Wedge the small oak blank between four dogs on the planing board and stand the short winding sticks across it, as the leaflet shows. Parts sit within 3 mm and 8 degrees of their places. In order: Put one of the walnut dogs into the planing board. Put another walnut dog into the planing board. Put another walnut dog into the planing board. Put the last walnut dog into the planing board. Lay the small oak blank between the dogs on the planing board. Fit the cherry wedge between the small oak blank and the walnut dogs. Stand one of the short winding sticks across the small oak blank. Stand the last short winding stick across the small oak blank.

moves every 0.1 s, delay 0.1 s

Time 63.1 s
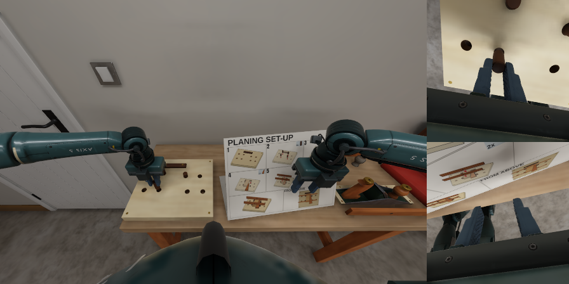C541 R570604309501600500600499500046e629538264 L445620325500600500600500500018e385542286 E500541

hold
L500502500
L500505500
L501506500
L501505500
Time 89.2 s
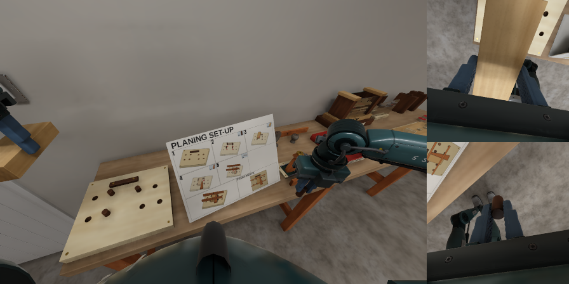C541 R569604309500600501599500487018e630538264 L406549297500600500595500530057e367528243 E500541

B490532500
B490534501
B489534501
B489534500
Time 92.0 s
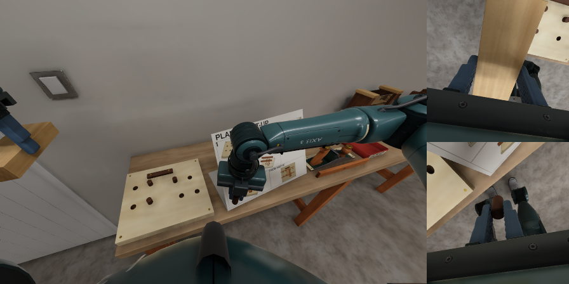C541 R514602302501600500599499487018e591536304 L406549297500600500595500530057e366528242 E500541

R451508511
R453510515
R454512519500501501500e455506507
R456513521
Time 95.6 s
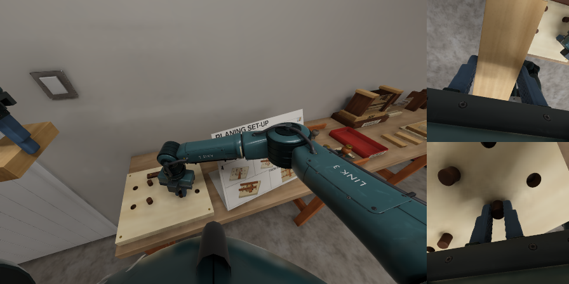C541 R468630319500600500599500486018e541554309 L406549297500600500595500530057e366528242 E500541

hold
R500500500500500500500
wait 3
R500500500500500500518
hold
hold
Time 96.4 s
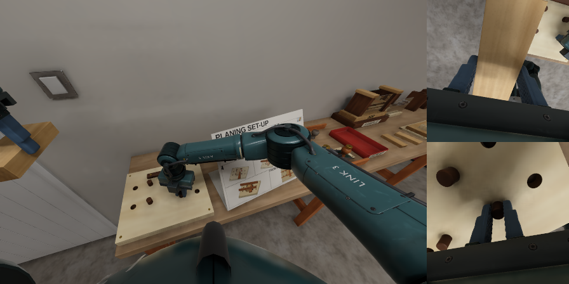C541 R468630319500600500599500486020e540555309 L406549297500600500595500530057e366528242 E500541

R500500500
hold
R500491500 L506508503
R501479500 L515519507
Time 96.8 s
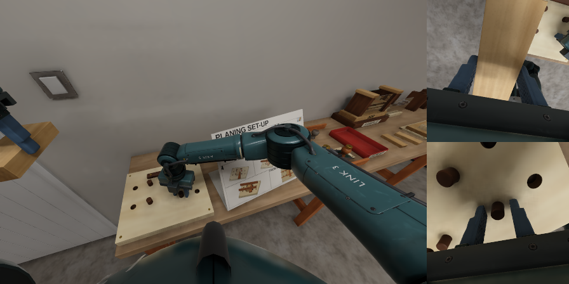C541 R468630319500600500599500486036e540555309 L406549297500600500595500530057e366528242 E500541

R504467499 L523530510
R508459497500500499515 L528538513
R519463490 L530541515
R533473483500500500500 L531542516
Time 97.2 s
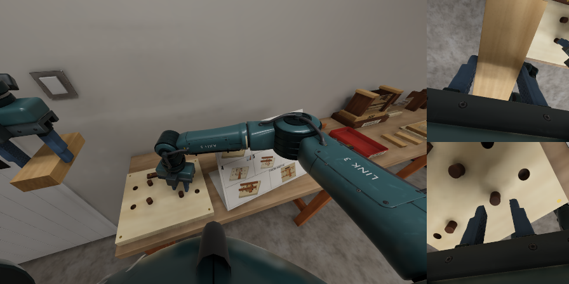C541 R470617319500600500599500486036e544547311 L415561301500600500595500530057e367526246 E500541

R541481479 L531542517e509493530
R544485477 L531542518e512495535
R544487478 L529542519e516495538
R546488479 L529542519501500500500e519495540
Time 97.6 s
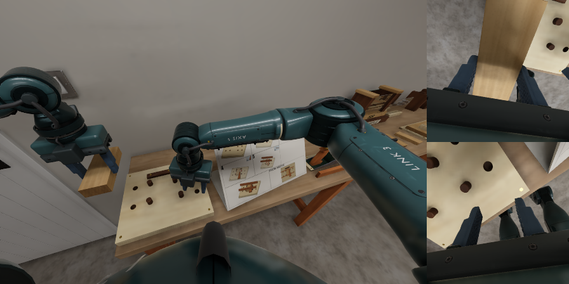C541 R486607310500600500599500486051e561540312 L428580308500600499596500529057e371522259 E500541

R548490483 L530542519e523498542
R549492487 L530542520e526502543
R550494491 L528543519e528507541
R552496495 L526544518
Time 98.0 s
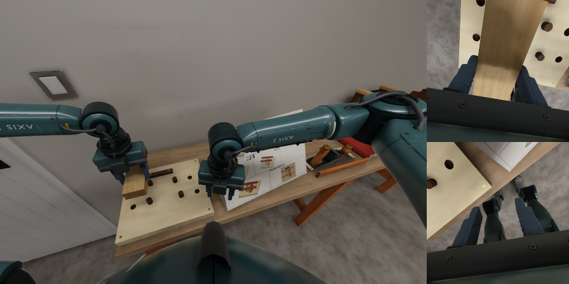C541 R507602303500600500599500486051e582536308 L441599316500600499596501529057e381521277 E500541

R552499499500500499500 L519540513e519521527
R551501503 L510534508e511525517
R551502505 L503522503e505516508
R551503507 L501508501e501506502
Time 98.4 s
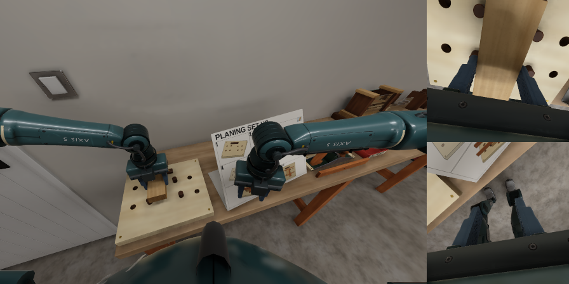C541 R530601303500600500599500486051e604536296 L450617321500600499596500529057e390529290 E500541

R552503508
R551503509
R549503509
R547503508
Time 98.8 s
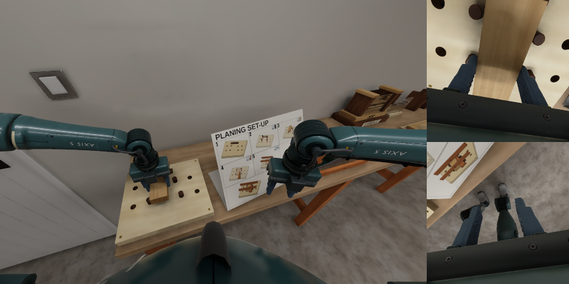C541 R552602306500600500599500486051e621537278 L450619322500600500596500529057e390530291 E500541

R539503506
R527502504
R514501503
hold
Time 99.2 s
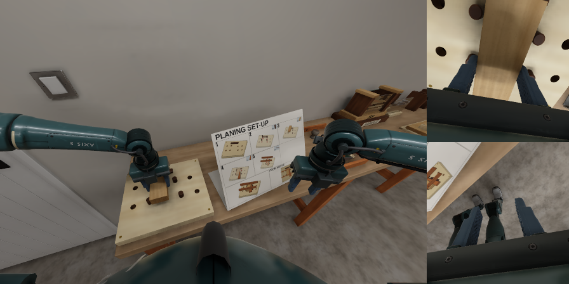C541 R568604309500600500599500486051e628539264 L450619322500600500596500529057e390530291 E500541

hold
L500499500
R500499500501500500500
L500501500
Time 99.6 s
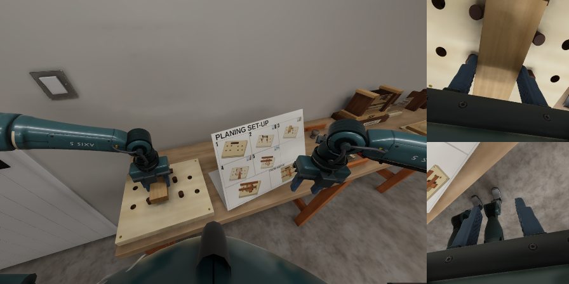C541 R570604309500600500599500486051e629539264 L450619322500600500596500529057e390530290 E500541

R500500500 L499507499
L498512498
L499514498
L500513500
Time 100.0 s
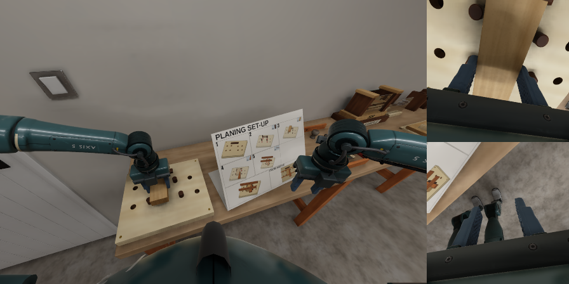C541 R570604309500600501599500486051e629539263 L449622321500600500596500529057e390532291 E500541

L499510501
L498507501
L497504501
L497502501
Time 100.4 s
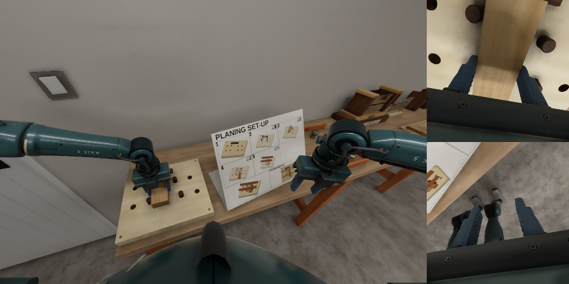C541 R570604309500600501599500486051e629539263 L449627321500600500596500529057e391534292 E500541

hold
hold
L500500501500500500511
hold
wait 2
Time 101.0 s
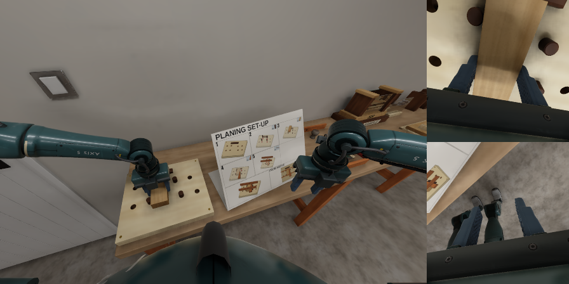C541 R570604309500600501599500486051e629539263 L448627322500600500596500529057e390535292 E500541

hold
hold
hold
L500491499
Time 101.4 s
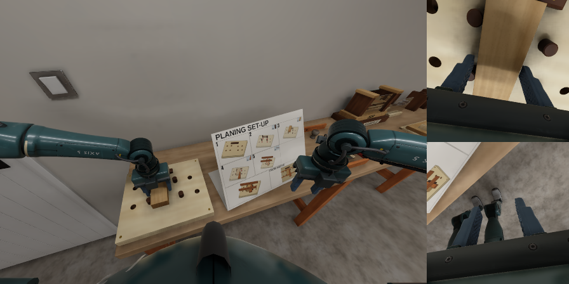C541 R570604309500600501599500486051e629539263 L448627322500600500596500529068e390535291 E500541

L500478499
L499465498500498500500
L498456497500495500511e491478487
L496458494499491500500
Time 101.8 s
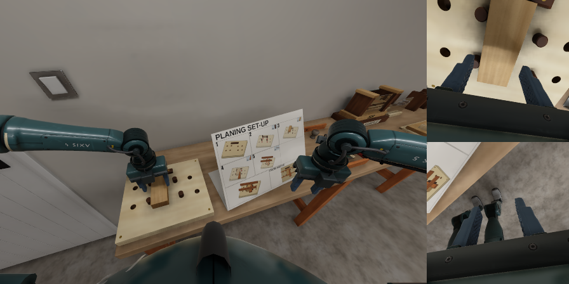C541 R570604309500600501599500486051e629539263 L448616321500600500595500531068e388531289 E500541

L495466491499486500500
L493474489500483500500
L493478489500482501500
L493479489500482500500
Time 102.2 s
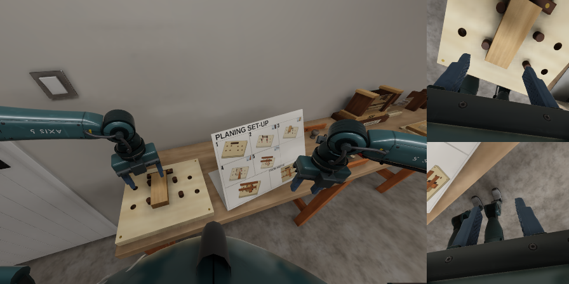C541 R570604309500600501599500486051e629539263 L445602317500600500586500551079e384524282 E500541

L493479489500482500500
L493479489499483500500
L493479489499483500500e492492485
L493480490500482500500
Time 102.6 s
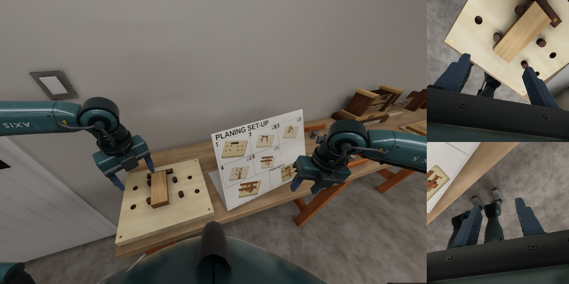C541 R570604309500600501599500486051e629539263 L442592313500600500569500572079e379522276 E500541

L492479490500482500500
L492479489500483500500
L492479490500483500500
L493479491500483500500
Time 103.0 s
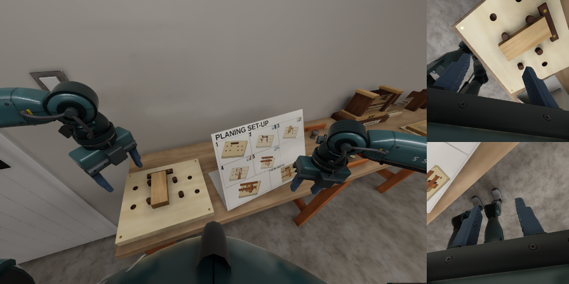C541 R570604309500600501599500486051e629539263 L439583308501600500547500588079e376520268 E500541

L493479491500482500500
L492479491499482500500
L491479491499483501500
L491479492500483501500e497495487
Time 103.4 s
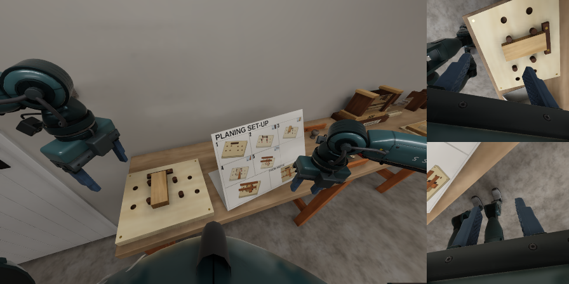C541 R570604309500600501599500486051e629539263 L435574304501600500521500598079e373520262 E500541

Re499496500 L492478492500482500500
L492478493500482500500
L491479494500483500500
L492482495500486500500
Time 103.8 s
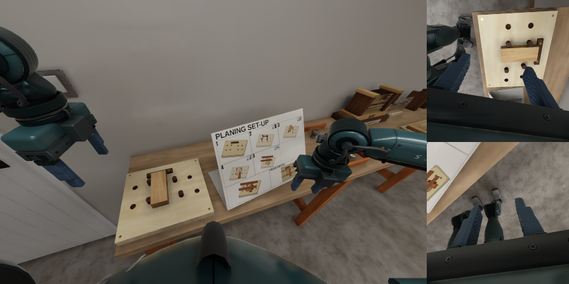C541 R570603309500600501599500486051e629537263 L432563301500600500494500600079e372518257 E500541

L494486496500489500500
L497493497499494500500
hold
L500500500
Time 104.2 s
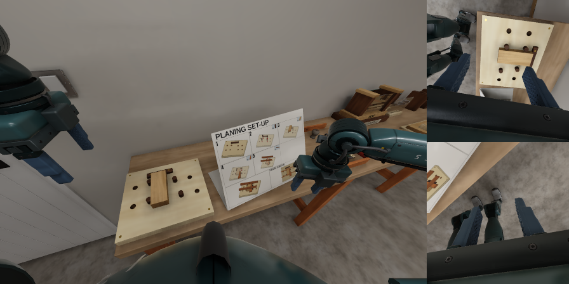C541 R570603309500600501599500486051e629537263 L429558299500600499481501598079e371518254 E500541

L500500500500500500500
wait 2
B500498500
B501497500
B502495500
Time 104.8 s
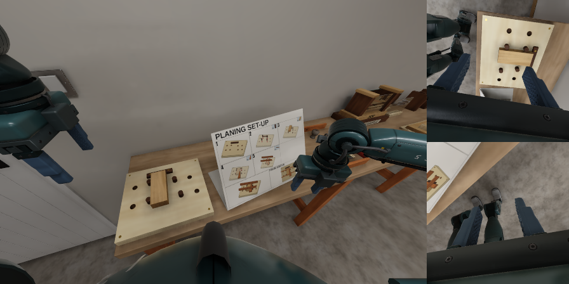C541 R570603309500600501599500486051e629537263 L430558299501600499481501598079e371518254 E500541

R500500500 B502494500
B502492500
B503491500
B504489500
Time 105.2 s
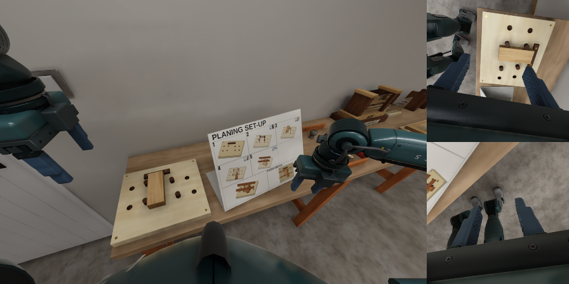C541 R570603309500600501599500486051e628537263 L430558299501600499481501598079e370518254 E500541

B504488500
B504486500
B504485500
B505483500
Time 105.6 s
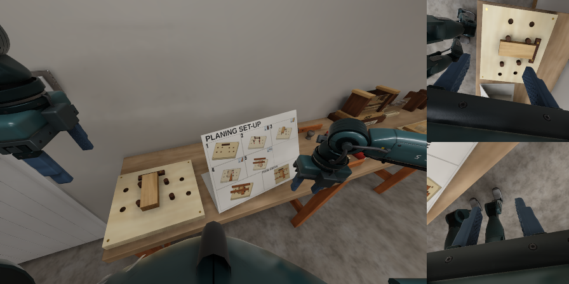C541 R570603309500600501599500486051e628537263 L429558299501600499481501598079e370518254 E500541

B506482500
B506481500
B506480500
L500500500 B506478500
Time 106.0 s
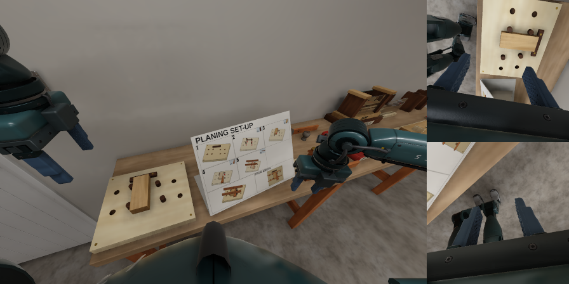C541 R570603309500600501599500486051e628537263 L429558299500600499481501598079e370518254 E500541

B507477500
B508475500
B508474500
B508473500
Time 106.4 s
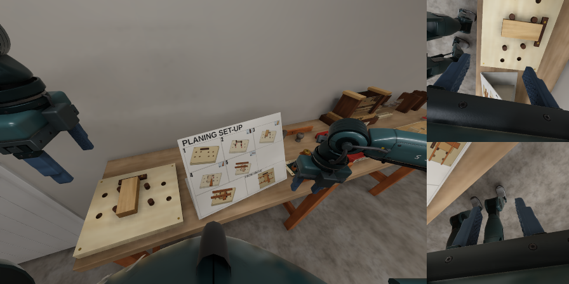C541 R570603309500600501599500486051e627537263 L430558299500600499481501598079e369518254 E500541

B508473500
B509471500
B509470500
B509469500
